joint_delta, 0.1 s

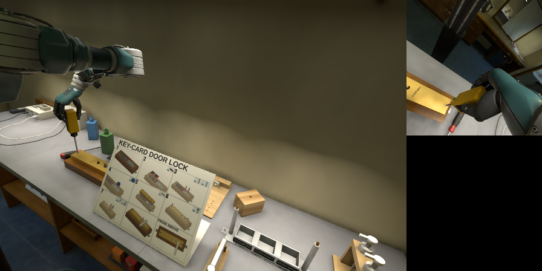R joints 83 2 -103 84 -59 74 79, 357 162 259, 3 8 -100, -99 12 -2, 35, tips 23 20 125, 19 71 126, 4 69 126, -13 66 121, -28 65 109. Torso joints 908. Base. Camera -179 -702 637, 84 33 -42, 41 -91 11

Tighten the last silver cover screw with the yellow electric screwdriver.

R498499499499498498499485t498533489i500480494m501490496r500498499l500500500 B500500500
